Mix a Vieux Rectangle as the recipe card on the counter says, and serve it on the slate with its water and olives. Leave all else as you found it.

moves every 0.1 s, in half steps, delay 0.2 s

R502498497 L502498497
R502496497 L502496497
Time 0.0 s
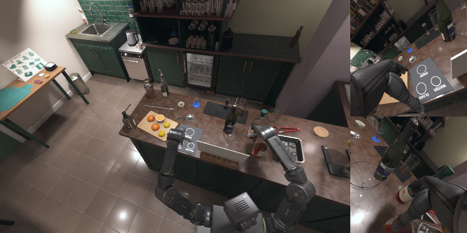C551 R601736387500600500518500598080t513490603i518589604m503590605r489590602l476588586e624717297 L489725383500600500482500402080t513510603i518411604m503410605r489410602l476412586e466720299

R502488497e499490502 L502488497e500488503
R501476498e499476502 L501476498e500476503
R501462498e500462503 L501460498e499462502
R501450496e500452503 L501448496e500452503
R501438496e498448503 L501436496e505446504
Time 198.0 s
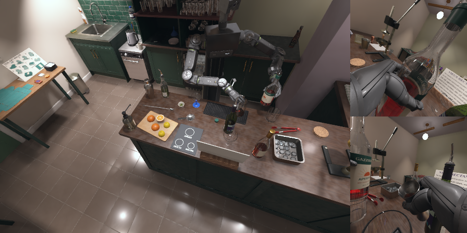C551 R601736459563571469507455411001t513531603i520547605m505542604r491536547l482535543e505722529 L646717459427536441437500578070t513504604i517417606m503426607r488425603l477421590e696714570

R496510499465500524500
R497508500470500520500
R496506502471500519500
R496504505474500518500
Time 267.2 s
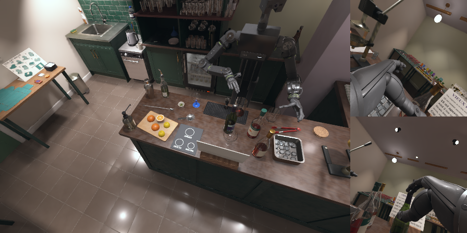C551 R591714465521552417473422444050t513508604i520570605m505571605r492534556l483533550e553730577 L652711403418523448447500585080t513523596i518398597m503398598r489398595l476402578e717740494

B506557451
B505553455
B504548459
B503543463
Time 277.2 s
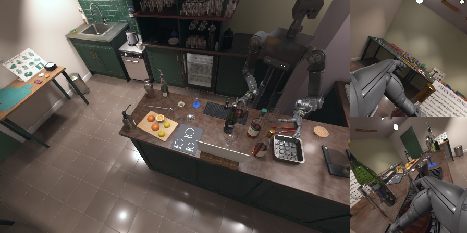C551 R604766469473533409404500529080t516485602i517585605m503583606r489581603l476581589e649756575 L637711380406523475474500597080t513522597i518399598m504399598r489399595l476402578e726740452

Lt499491504i501507504m501509505r503547458l505556470
Rt494528504m501482500r501491501 Lt499495502l505530461
Lm500502501r501503487
Rt493527504 Ll500500491
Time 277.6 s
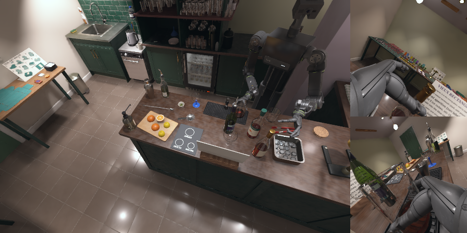C551 R604766469473533409404500529080t515486602i517586605m503584605r490581602l476581589e649756575 L637712380406523475474500597080t513512603i520410604m505409605r491465565l482466567e726740452

Lr500500498
Lr500500497l500500499
hold
Rt498527504i499478502
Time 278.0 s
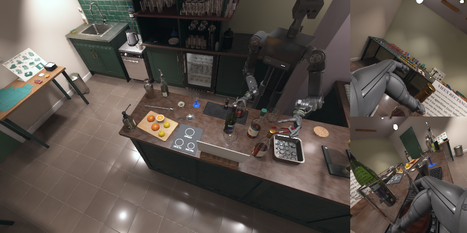C551 R604766469473533409404500529080t511485601i518584606m504583606r490581603l476581589e649756575 L637712380406523475474500597080t513511603i520411604m505410605r492466558l482467551e726740452

hold
R500496503t499527504m500482499r500491501 Lt500491501i500507501m500504500
R499484504 L504498505499504494500t500485501i500513501m500510500
R502470504t500527504m500481499r500490501 L508500506498508486500t500484501i500514501m500512500
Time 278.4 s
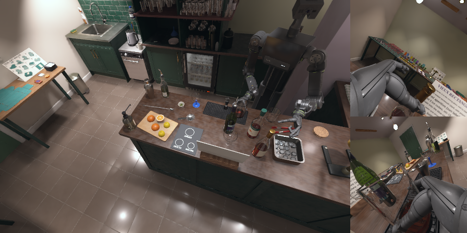C551 R604766469473533409404500529080t511485601i518584606m504583606r490581603l476581589e649756575 L637712380406523475474500597080t513510603i520411604m505410605r492466556l482467550e726740452

R506452499500496503500 L515502506497516473500t500486500i500512500m500512500
R519446491503492507500 L524502508497524463500t500494500i500512500m500512500
R537450473508482513500t501526504i500479502e485500484 L533504509497532453500t500494500i500504500m500512500
R558464453515470521500 L540510509496538448500t500496500i500505500m500505500
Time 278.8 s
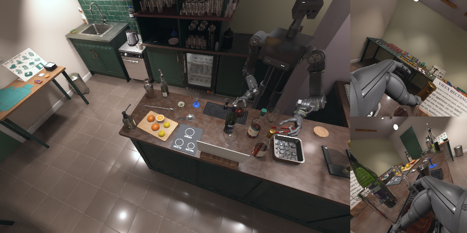C551 R605761468474533409404499528080t510487602i517583606m503582606r489582603l476581589e649756575 L639712381407532480480504598054t513492604i520428605m505424605r492466556l482467550e732736447

R577478435519460529500 L543514512493542445500m500504500
R590486424523452534500 L546520511492544447500t500492499i500505499m500503499r500500499l500500499
R598490420526448536500t503527504m501483499e464494451 L549524511489544447500t500501500i500501500m500501500
R596490422526448536500e460492446 L552532510488546449500t500501500m500501500
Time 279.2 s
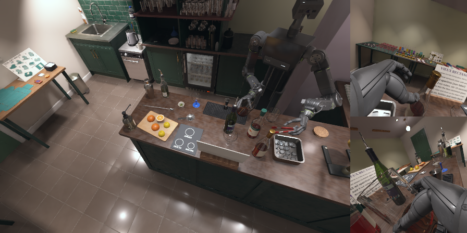C551 R615756459485539409402485510080t510486602i517582606m503582606r489581603l476581589e646756570 L645715382418557497503510599042t513488604i520434605m505433605r492466556l482467550e746721438

R589494429524450535500e460488443 L553538512485546452500t500502501
R576496439522456531500e467488447 L555546513484548454500l500500501
R556496457517466525500e475488457 L556554511481548454500
R537496473511478515500i499482502m501485499e481492469 L555558510478550455500
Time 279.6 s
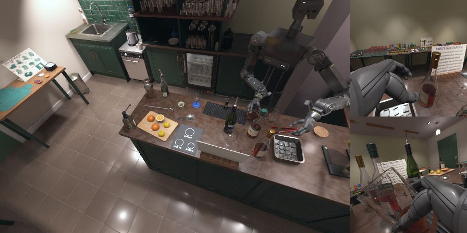C551 R631756446501551414408467479080t512485602i517581606m503581607r489580603l476581589e640754562 L654722384439579510532512594040t513487604i520434605m505434605r492466555l482467550e755708435

L551566508477550456500
R508496499 L549572508477550456500
L547576507476548458500
L545578506475548460500
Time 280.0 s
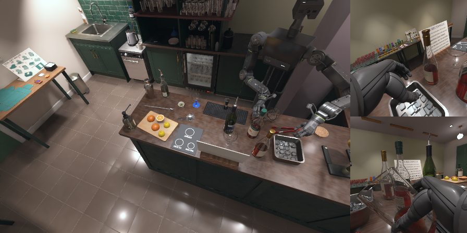C551 R637756441507557418415461466080t513485602i517582606m503581607r489580603l476581589e637753558 L664733385465593514560511579040t513487605i520434605m505434605r492466555l482467550e759702435

L539578504475546462500
L534570505477540466500
R500496503 L525554503484530474500
L515534503489520482500
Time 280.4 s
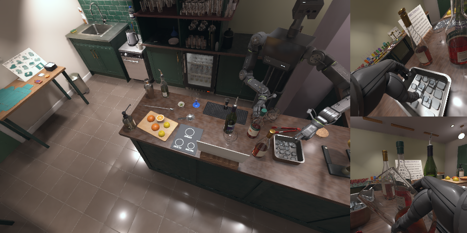C551 R637756441507557418415461465080t513485602i517582606m503581607r489580603l476581589e637753558 L672747385490599506581505559040t513487605i520434605m505434605r492466555l482467550e759703435

L508516503
Rt499527504i501482502
L502500504
hold
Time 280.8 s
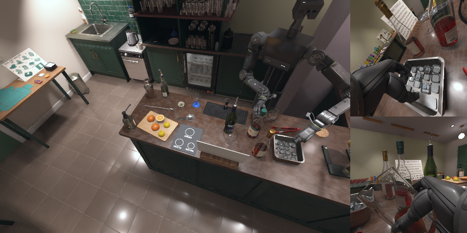C551 R637756440507557418415461465080t513485602i517582606m503581607r489580603l476581589e637753558 L675753384500600500587500549040t513487605i520434605m505434605r492466555l482467550e758704435

hold
L499500504500494500500
L499504504500486500500
L498510506500470500500
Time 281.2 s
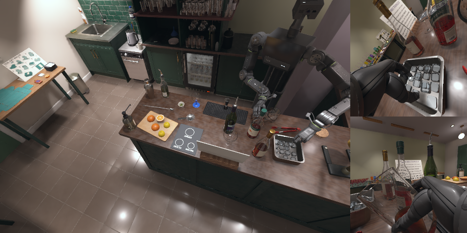C551 R637756440507557418415461465080t512485602i517582606m503581607r489580603l476581589e637753558 L675753384500600500587500549040t513487605i520434605m505434605r492466555l482467550e758704435

L496516505500456500500
L495522506500444500500
L495526506497436500500
L494528505497432500500
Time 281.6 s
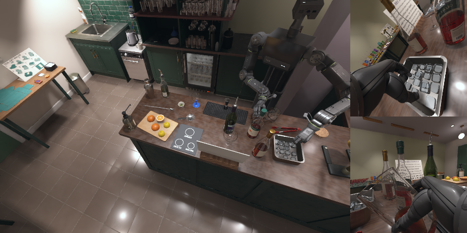C551 R637756440507557418415461465080t512485602i517582606m503581607r489580603l476581589e637753558 L675756384500600501577499564040t513487605i520434605m505434605r492466555l482467550e757706436

L494528505497430500500
L494528505500432500500
L495526506500436500500
L496528505498448499500
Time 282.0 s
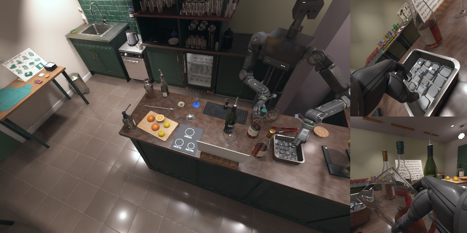C551 R637756440507557418415461465080t512485602i517582606m503581607r489580603l476581589e637753558 L674761385500600500547500588040t513487605i520434605m505434605r492466555l482467550e753715438

L498530506498460499500
L498534506498476499500
L499536504t500497500i500503500m500502500
L500534503t500494500i500505500m500505500
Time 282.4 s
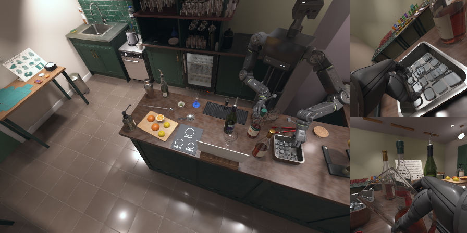C551 R637756440507557418415461465080t512485602i517582606m503581607r489580603l476581589e637753558 L673766385500600500520500598040t513487605i520434605m505434605r492466555l482467550e747721439

L502530504i500505500
L501520506t500495500i500505500m500505500
Lt500495500i500505500m500505500
Lt500495500i500505500
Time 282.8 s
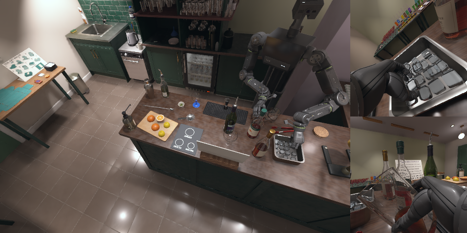C551 R637756440507557418415461465080t512485602i517582606m503581607r489580603l476581589e637753558 L673772385500600500517500599030t513482605i520439605m505439605r492466555l482467550e746724441

Lt500499500i500503500m500505500
Lt500495498i500502499m500501499l500500499
Lt500490497i500504499m500502499r500500498l500500498
Lt501485496i499505498m500503498l501500498
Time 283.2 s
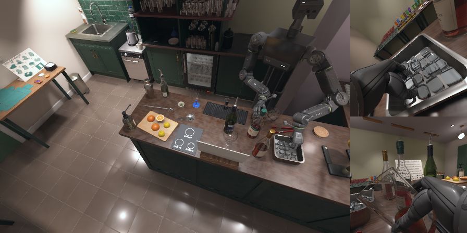C551 R637756440507557418415461465080t512485602i517582606m503581607r489580603l476581589e637753558 L673773385500600500517500599026t513481605i520443606m505443605r492466555l482467550e746724441

L500496503t501487497m500505499r500500497l501499498
Li499506498m500506498l501499498
Lr500500498
Lr500500498l500500498
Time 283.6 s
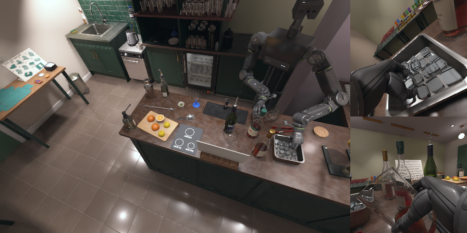C551 R637756440507557418415461465080t512485602i517582606m503581607r489580603l476581589e637753558 L673773385500600500517500599024t513478604i520442605m505441605r492466553l482467548e746724441

hold
Lr500500498l500500498
hold
Lt502488497r500500498l500500498
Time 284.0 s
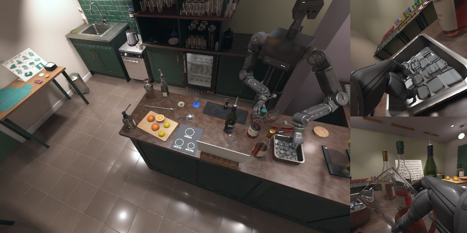C551 R637756440507557418415461465080t512485602i517582606m503581607r489580603l476581589e637753558 L673773385500600500517500599024t513479604i520442605m505442605r492466550l482466546e746724441

L499496504
hold
Lr499499499l500499499
hold
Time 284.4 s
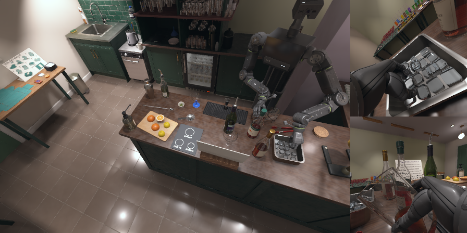C551 R637756440507557418415461465080t512485602i517582606m503581607r489580603l476581589e637753558 L673773385500600500517500599024t513479604i520442605m505442605r492466548l482466544e746724441

hold
L500486503
L500472503r500499499
L500448503
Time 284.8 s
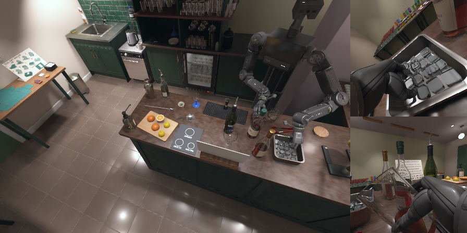C551 R637756440507557418415461465080t512485602i517582606m503581607r489580603l476581589e637753558 L673773385500600500517500599024t513479604i520442605m505442605r491466548l482465543e746724441

L498428506500502503500e510470483
L490414517503512510500e520448475
L478410534507524515500e530440475
L464408556510538524500e537440483
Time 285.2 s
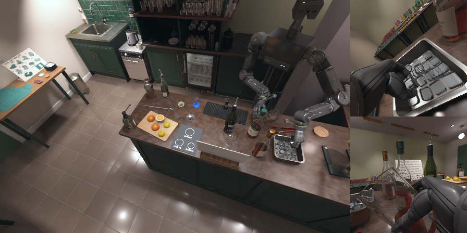C551 R637756440507557418415461465080t512485602i517582606m503581607r489580603l476581589e637753558 L672764385499600500517500598024t513479604i520442605m505442605r491465547l482465543e748719438

L453410575512548531500
L449414591513556539500
L448422603514558542500e543468509
L453428612513558544500e545472513
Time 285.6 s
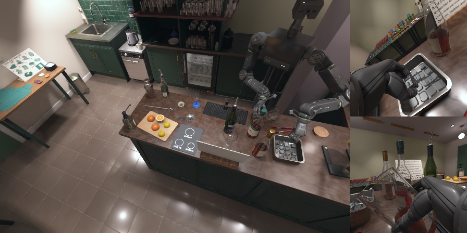C551 R637756440507557418415461465080t512485602i517582606m503581607r489580603l476581589e637753558 L666749394487599507538499592024t513479604i520442605m505442605r491465547l482465543e755710436

L458438615512558545500e544472515
L468450615510554544500
L477464607509548539500
L486476584506536529500
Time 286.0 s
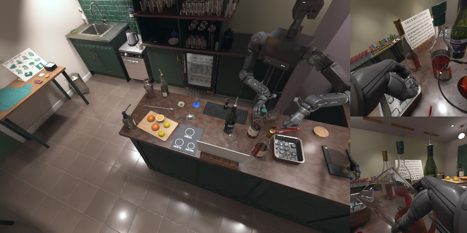C551 R637756440507557418415461465080t512485602i517582606m503581607r489580603l476581589e637753558 L658738413468592521566506575024t513479604i520442605m505442605r491465547l482465543e762705438

L492486559505524521500
L497492535
L499496519503506507500
hold
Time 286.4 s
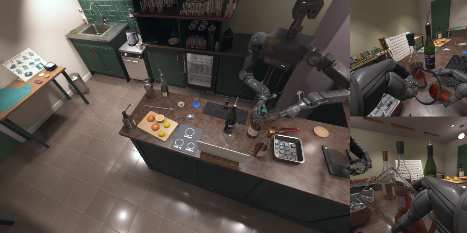C551 R637756440507557418415461465080t512485602i517582606m503581607r489580603l476581589e637753558 L655734426459586531578515561024t513479604i520442605m505442605r491465547l482465543e766701439

hold
hold
hold
hold
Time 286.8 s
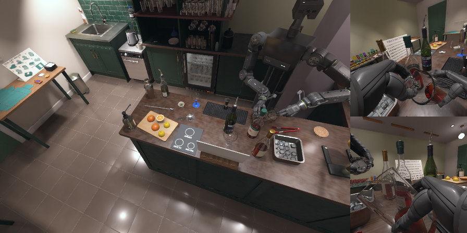C551 R637756440507557418415461465080t512485602i517582606m503581607r489580603l476581589e637753558 L655734427458584533579516560024t513479604i520442605m505442605r491465547l482465543e766701440

L501500506
hold
hold
hold
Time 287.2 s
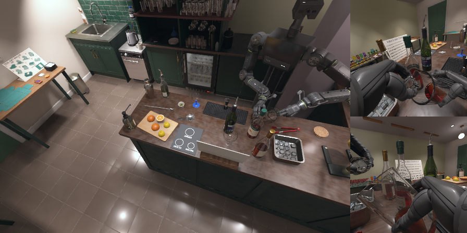C551 R637756440507557418415461465080t512485602i517582606m503581607r489580603l476581589e637753558 L655734427458584533579516560024t513479604i520442605m505442605r491465547l482465543e766701440

L497504508
L492510511
L485520517498500499500
L480528520
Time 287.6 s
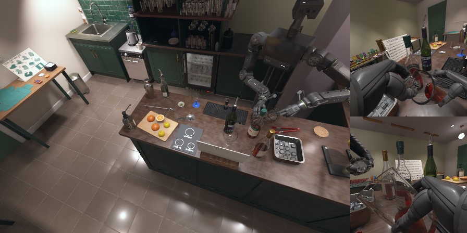C551 R637756440507557418415461465080t512485602i517582606m503581607r489580603l476581589e637753558 L655735427458584533579516560024t513479604i520442605m505442605r491465547l482465543e766702440

L478534521
L476534522
L480530520
L485522517
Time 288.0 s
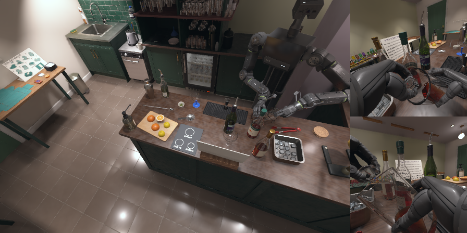C551 R637756440507557418415461465080t512485602i517582606m503581607r489580603l476581589e637753558 L652740430458585532579516560024t513479604i520442605m505442605r491465547l482465543e762710441

L492514511
hold
hold
hold
